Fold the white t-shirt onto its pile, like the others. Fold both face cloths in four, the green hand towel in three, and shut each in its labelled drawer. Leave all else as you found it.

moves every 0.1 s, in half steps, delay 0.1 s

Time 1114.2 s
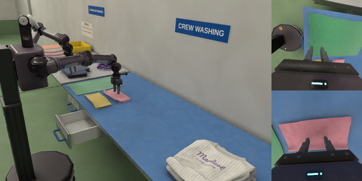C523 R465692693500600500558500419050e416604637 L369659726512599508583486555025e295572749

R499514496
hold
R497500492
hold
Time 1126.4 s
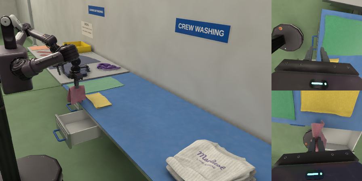C523 R391665653494599509568511428008e407579575 L349659711512599508583486555025e275572735

R442514480505494505500e504510487
R452516482507494505500
R467522486507496505500
R478530490509500506500
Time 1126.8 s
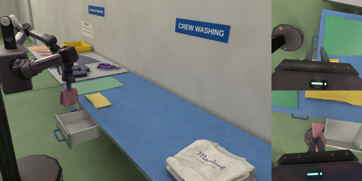C523 R378668648491599513571515431008e407581571 L349659712512599508583486555025e275572735

R484542491510504510500
R486554492510506510500
R489564494512508510500
R491568497512508510500e505546481
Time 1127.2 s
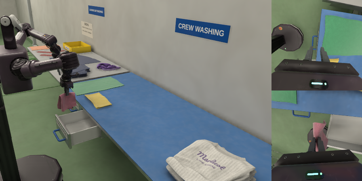C523 R374680647485597521567526430008e410592565 L349659711512599508583486555025e275572735

R491566497512508510500e503542481
R493558497512508510500
R503548491512508510500
R511538482510508510500
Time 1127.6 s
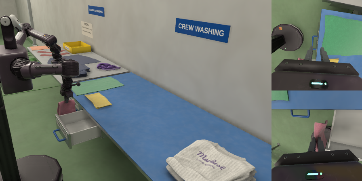C523 R373693646480593529561535429007e410599561 L349659711512599508583486555025e275572735

R520530466510508510500
R528528454510506510500
R530528452510506510500
R530530454508506509500
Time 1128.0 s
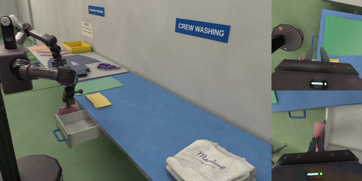C523 R377701640474589537554545429007e406605548 L349659711512599508583486555025e275572735

R531532456503504504500e479520459
R529534458498504500500
R527534459496504499500
R524534461496502499500
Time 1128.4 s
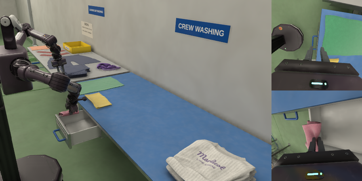C523 R384708630472587541550549429007e401609537 L349659711512599508583486555025e275572735

R519528468496502499500
R513518479
R504508489498502500500
R499502496
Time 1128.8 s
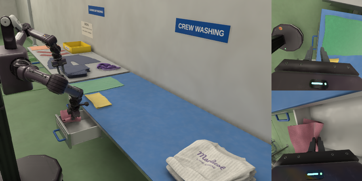C523 R389715623473588539549547427007e399610534 L349659711512599508583486555025e275572735

hold
hold
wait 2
R498498502
hold
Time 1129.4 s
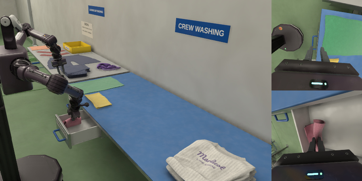C523 R389715623473588539549547426007e399610534 L349659711512599508583486555025e275572735

hold
R498498500
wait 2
R503504493
R506512489498500498500
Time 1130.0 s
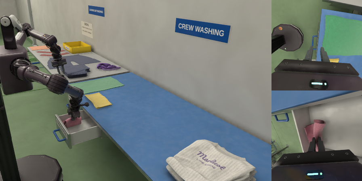C523 R389715623473588539549547426007e399610535 L349659711512599508583486555025e275572735

R511520482
R514524477498502498500e495514495
R516524475497502496500e495514495
R514522475495500497500e500502500
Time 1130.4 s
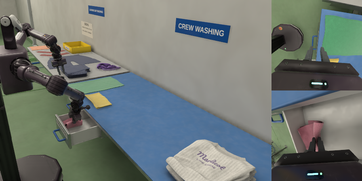C523 R392720618475590537549544425007e398613533 L349659711512599508583486555025e275572735

R516522475495500497500
R516522475495500497500
R516522475495502497500
R516520475495502497500
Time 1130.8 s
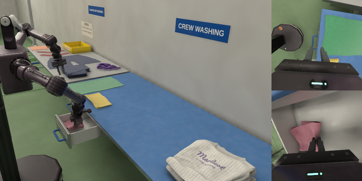C523 R396726612477591534550541424007e398613533 L349659711512599508583486555025e275572735

R513516479
R507510484498500498500
R505506491
R499502496498500498500
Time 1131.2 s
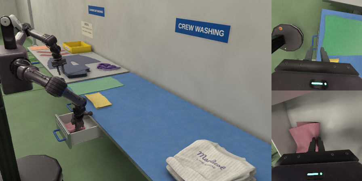C523 R399728609478592533550540423007e398613533 L349659711512599508583486555025e275572735

hold
hold
R500502500500500500521
hold
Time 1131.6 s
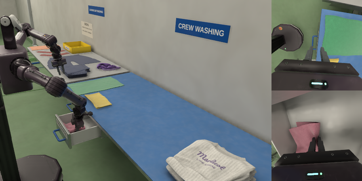C523 R399728609478592533550540423007e398614533 L349659711512599508583486555025e275572735

R498500498
R498500498498500498500
hold
hold
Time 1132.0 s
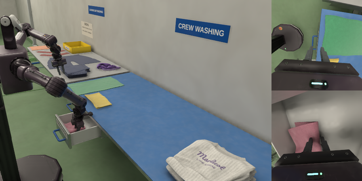C523 R399729609478592533550539423028e398614533 L349659711512599508583486555025e275572735

hold
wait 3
R500496500
R503490493
R506480487498498498500
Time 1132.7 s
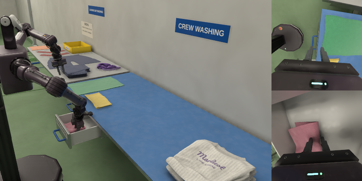C523 R399728609478592532551539423028e398614533 L349659711512599508583486555025e275572735

R508464486493498495500
R508452486491500494500
R505448491491500494500
R500448498491500494500
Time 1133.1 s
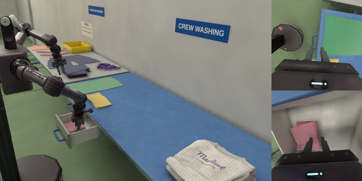C523 R401721606480594528552535422028e395611529 L349659711512599508583486555025e275572735

R498448500491500495500
R498448502493500495500
R497450505493500495500
R495448507491500494500
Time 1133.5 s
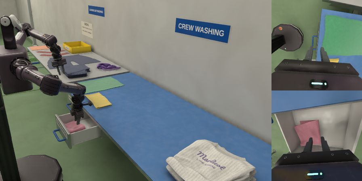C523 R401709606485596523553527420028e393609526 L349659711512599508583486555025e275572735

R494448509491500494500
R494448511491500495500e515482518 Le502500500
R493448516491500495500e520478521
R489450516491500495500
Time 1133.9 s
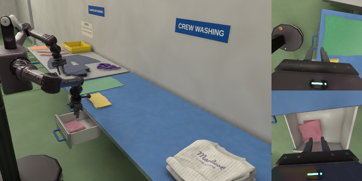C523 R400698608489598516554520418028e395606528 L349659711512599508583486555025e275572735

R488460514493500495500
R492472512
R495486507498500498500
hold
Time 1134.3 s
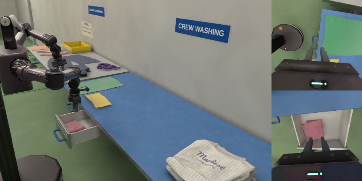C523 R399689611492599512555514417028e398603532 L349659711512599508583486555025e275572735

hold
R498500498
hold
hold
R501512504500500498514
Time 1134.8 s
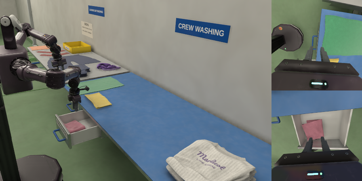C523 R399689611493599511555513417028e398603533 L349659711512599508583486555025e275572735

R503528508499500496500
R504540509499500492500
R504550511498500488500
R506554509496500489500
